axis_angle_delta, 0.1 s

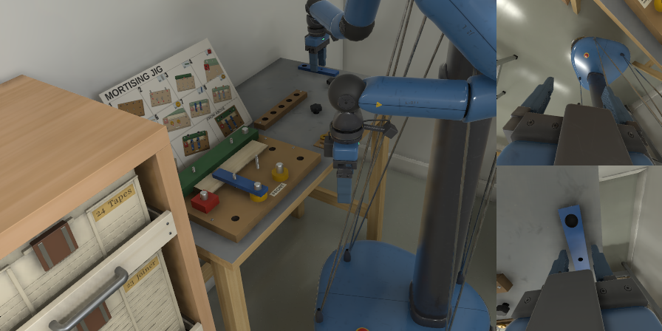R 294 -616 825, 0 0 -100, -42 -91 0, 46. L 139 216 925, 0 0 -100, 0 -100 0, 94. Base. Camera 93 1064 1596, 24 -78 -58, -97 -22 -11

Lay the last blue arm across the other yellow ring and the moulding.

right position: 0.0 0.0 -0.8
left position: 0.0 0.0 0.0
base: 0.0 0.0 0.0
